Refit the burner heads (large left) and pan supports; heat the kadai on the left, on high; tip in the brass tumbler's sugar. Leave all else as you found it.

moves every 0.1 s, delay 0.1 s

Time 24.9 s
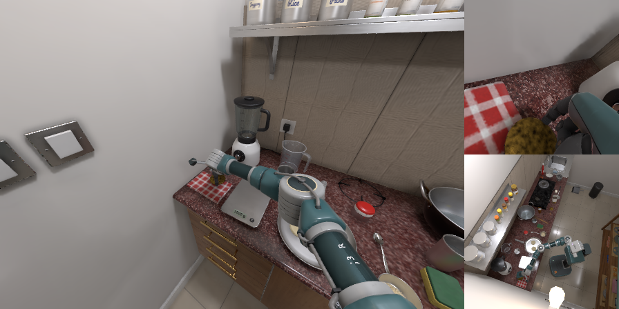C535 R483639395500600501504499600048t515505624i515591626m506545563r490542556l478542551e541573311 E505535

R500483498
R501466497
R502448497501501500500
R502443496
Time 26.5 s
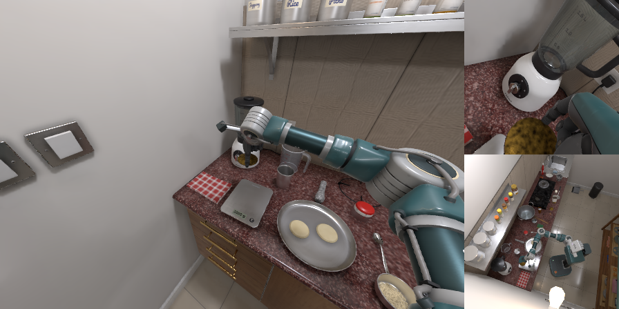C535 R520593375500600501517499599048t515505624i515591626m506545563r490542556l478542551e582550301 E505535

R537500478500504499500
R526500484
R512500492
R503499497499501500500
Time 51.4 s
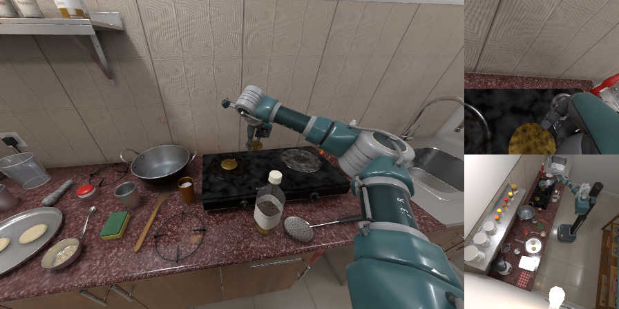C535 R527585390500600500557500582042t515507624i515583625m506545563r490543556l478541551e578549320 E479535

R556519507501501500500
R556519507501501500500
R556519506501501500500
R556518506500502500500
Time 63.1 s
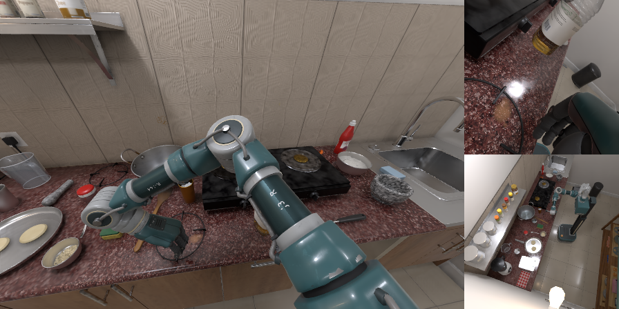C535 R456624309501600492599500513022t515528624i521565626m504565625r488566622l472568609e502542321 E479535

R500500499
hold
R501501500
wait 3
R500507501496498499500
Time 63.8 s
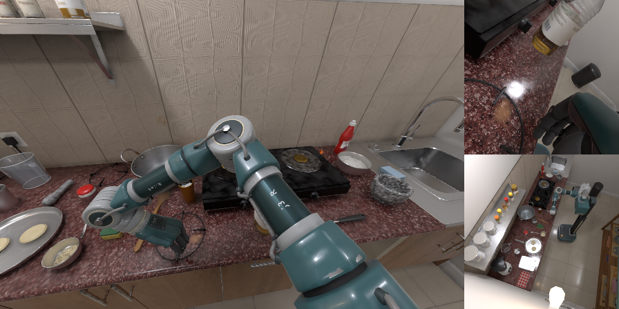C535 R456625310501600491599500513022t515528624i521565626m504565625r488566622l472568609e503542321 E479535

R500515504492496498500
R501522506488494498500
R500524505488494498500
R500525504491495499500
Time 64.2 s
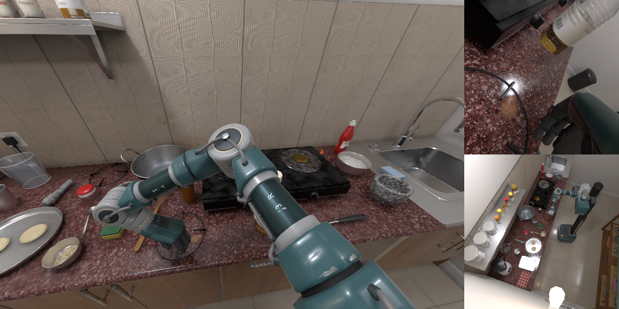C535 R457632311505597477598500519022t515528624i521565626m504565625r488566622l472568609e502549322 E479535

R500524502495497499500e498525501
R500519500
R500514499500500500500
R500510499
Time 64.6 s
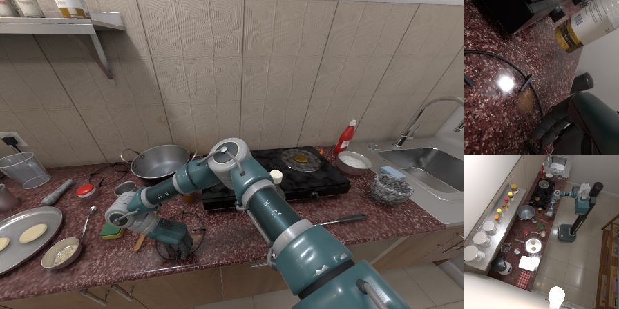C535 R457639312506596473598500522022t515528624i521565626m504565625r488566622l472568609e502556322 E479535

R500509499
R499508499i500501500
Re502511500
R499507498
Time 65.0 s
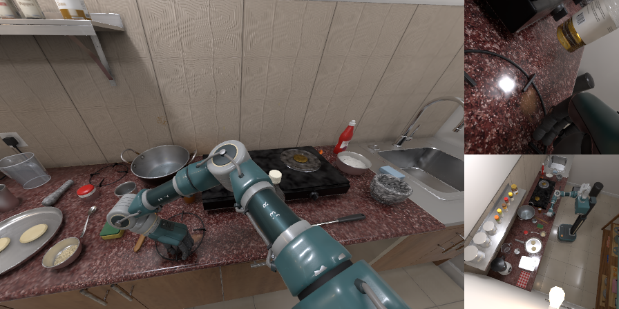C535 R457641312507596474598499522021t515528624i520564625m504565625r488566622l472568609e501557323 E479535

Ri501502501
Ri502503501
R498504498
R498499498i502504502
R499497498
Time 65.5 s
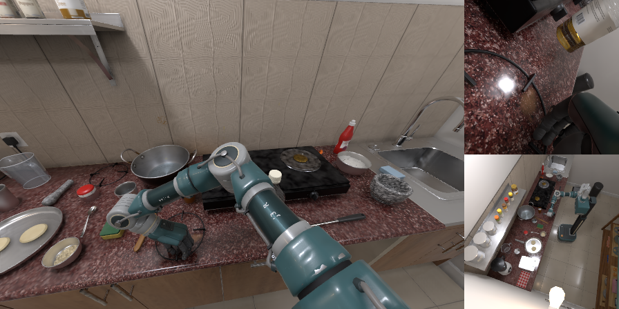C535 R457641312507596473598499522021t515528624i521564625m504565625r488566622l472568609e501559323 E479535

R500497499i501503501
hold
Ri499500500
Ri499498499
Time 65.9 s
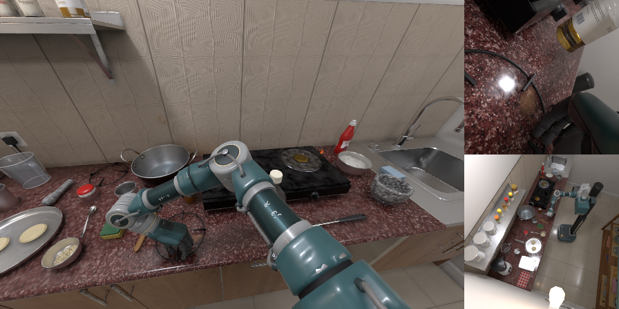C535 R457640312506596473598500522023t515528624i522568626m504565625r488566622l472568609e502558323 E479535

hold
Rt500505500i500493499m500495500r500494500l500495500
Ri500495500
Ri500496500m500495500r500494500l501495500
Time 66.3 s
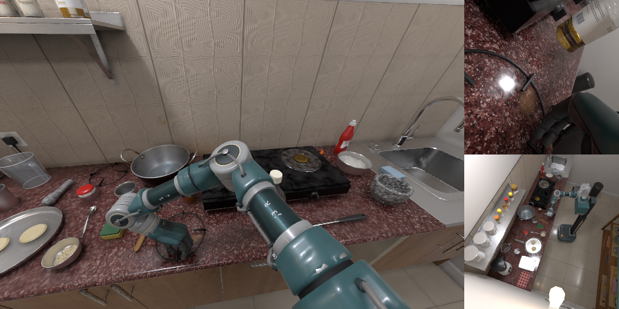C535 R457640312506596473598500522017t515531624i521563625m504563625r488563622l472566609e503558323 E479535

Rt500504500i500496500m500495500r500494500l501495500
Rt500504500i500496500m500495500r500494500l500495500
Rt500504500i500496500m500495500r500494499l500495500
Rt500499500i500495500m500495500r500495499l500495500
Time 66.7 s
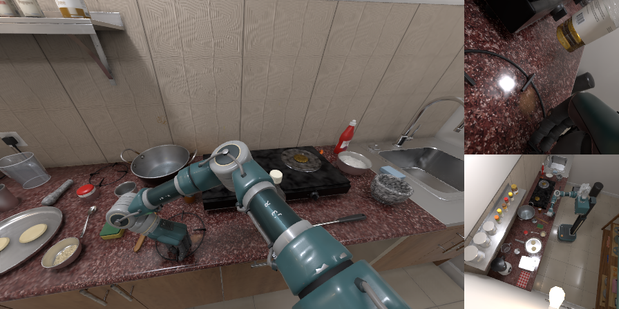C535 R457640312506596473598500522007t515535624i521558625m504556625r488555622l472559609e503558323 E479535

Rt500499500i500495500m500495500r500497500l500495500
Ri500495500l500496500
Rt500505499i500499499m500499499
Rt501513496i499496498m500498498r500497500l500497500
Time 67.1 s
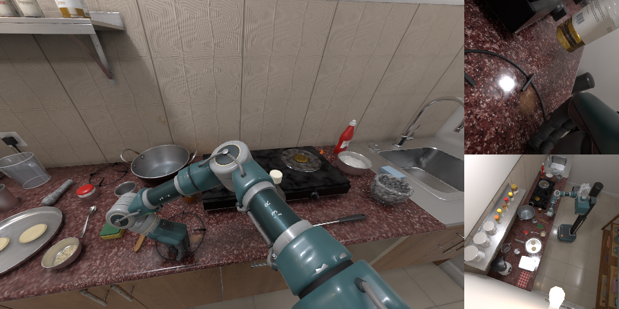C535 R457640312506596473598500522002t515534625i521552626m504551626r488551622l472553609e502558323 E479535

Rt502520493i499493496m500497497
Ri499491496m500495497
Ri499490496m501493497l500499500
Rr500499500
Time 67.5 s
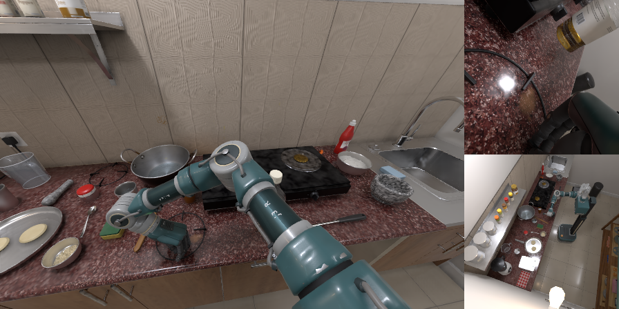C535 R457640312506596473598500522000t516539624i521553625m504553625r488549622l472551609e503558323 E479535

hold
R500496499
R500492499
R500483499
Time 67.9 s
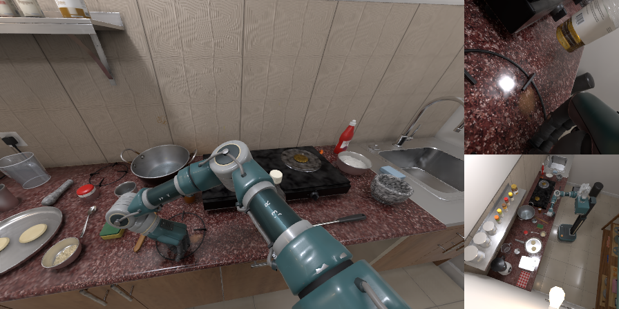C535 R457639312506596473598500522000t516538624i520553625m505552625r488548622l472550609e503558323 E479535

R500477498
R500474499
R500478499t500517493i500489495m500495497r500499499
R500487499
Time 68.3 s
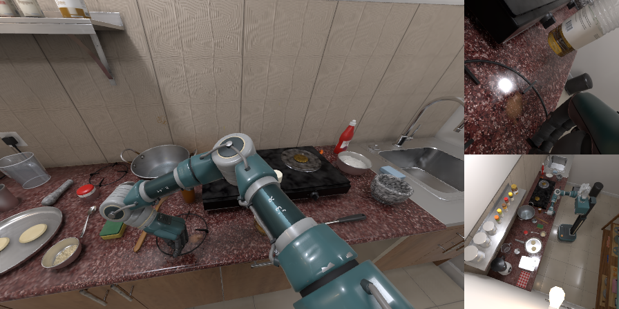C535 R457631312506596473598500522000t516539624i520553625m505551624r488548622l472550609e504553323 E479535

hold
Rm500497498r500498499
hold
hold
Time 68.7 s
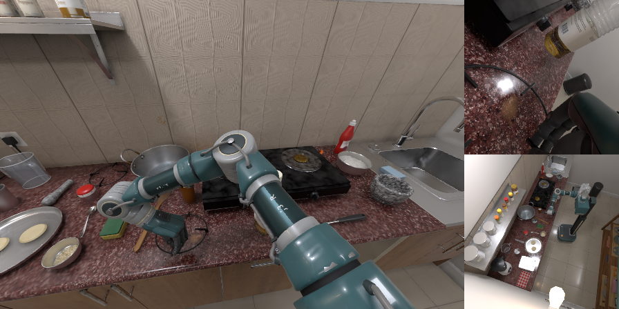C535 R457629312506596473598500522000t516539624i521554625m504551624r487547621l472550609e505551323 E479535

R499508498
R499516499
R500522499
R500521499t498516494m500496499
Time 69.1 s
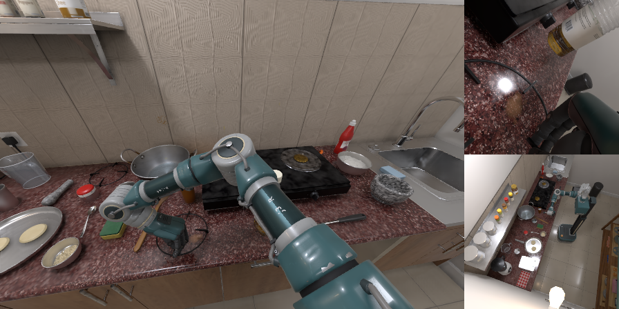C535 R457633312506596473598500521000t516539624i521554625m504551624r487547621l472550609e504553323 E479535

R500517498
R500512499t499512496i499491497m500497499
R500507499t500504499i500497499m500499499r500501500
Rt501500500i500501500m500500499l500501500
